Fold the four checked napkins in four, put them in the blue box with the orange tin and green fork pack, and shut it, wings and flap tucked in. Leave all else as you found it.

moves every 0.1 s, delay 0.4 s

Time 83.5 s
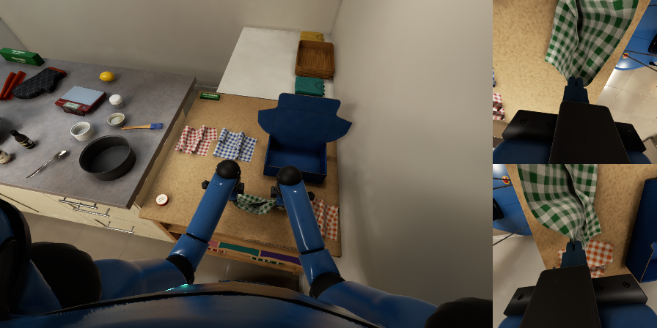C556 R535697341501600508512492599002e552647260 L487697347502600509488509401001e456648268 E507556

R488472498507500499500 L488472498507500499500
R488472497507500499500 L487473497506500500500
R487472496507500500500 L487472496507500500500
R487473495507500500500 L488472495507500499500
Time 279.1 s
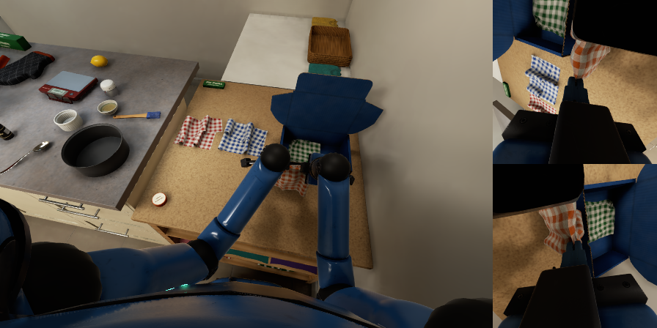C556 R556660354499586550519451585002e557649255 L528660360512587547482549414002e473643279 E507556

hold
hold
hold
hold
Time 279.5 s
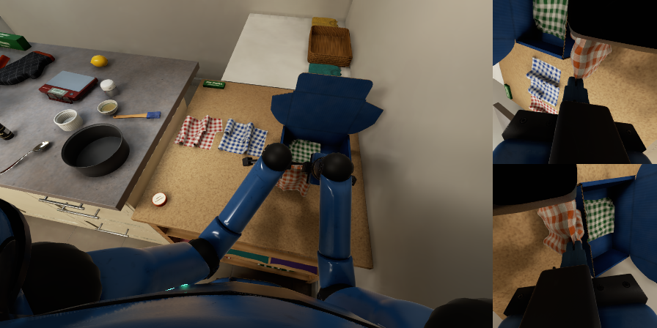C556 R557660354500586550519451585002e557648255 L528660360512587547482549415002e473643279 E507556

hold
hold
B500493500
B500481500
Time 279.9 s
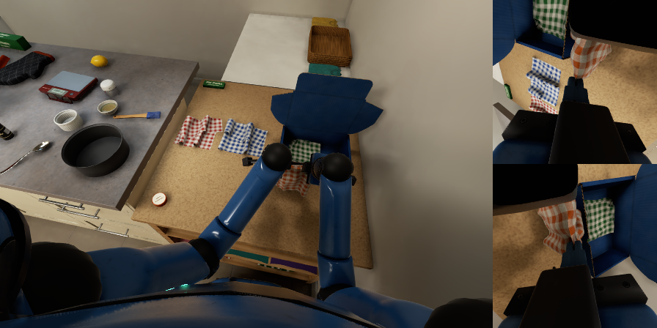C556 R557660354499586550519451585002e557648255 L528660360512587547482549414002e473643279 E507556

B500469500
B500465499
R505501499 B500469499
L501500500500500501500 B500480500
hold
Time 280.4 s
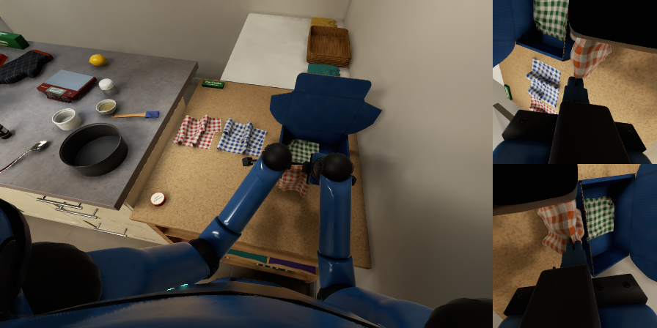C556 R558659354500586550519451585002e561648255 L529660360513587547482549414002e477643278 E507556

hold
hold
hold
hold
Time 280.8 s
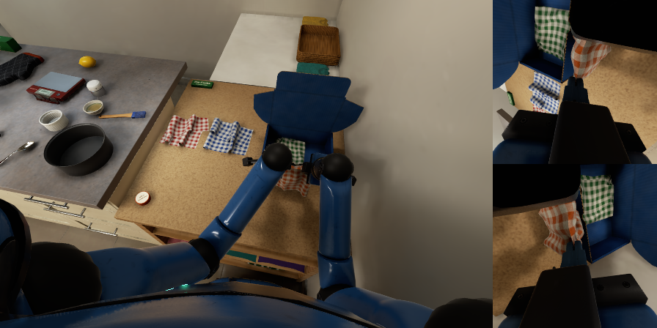C556 R555660354498586550519451585002e553649256 L527660360510587547481548415002e470643279 E507556

hold
hold
hold
hold
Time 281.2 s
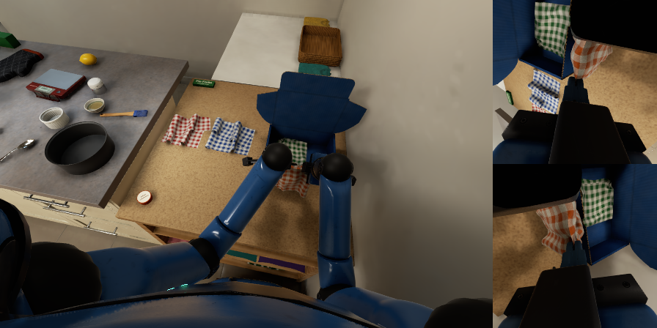C556 R557660354500586550519451585002e558648255 L529660360512587547482549414002e475643279 E507556

hold
hold
hold
hold
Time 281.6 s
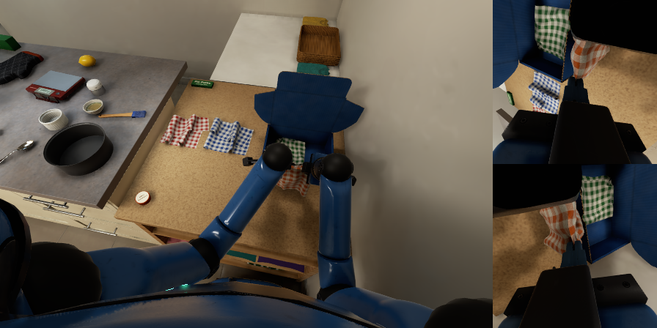C556 R557660354499586550519451585002e557648255 L528660360511587547482548414002e473643279 E507556

R500499500e500503502 L500499500e501503501
Re500507505 Le503507503
Re500511507 Le504510504
Re500513509 Le505512505
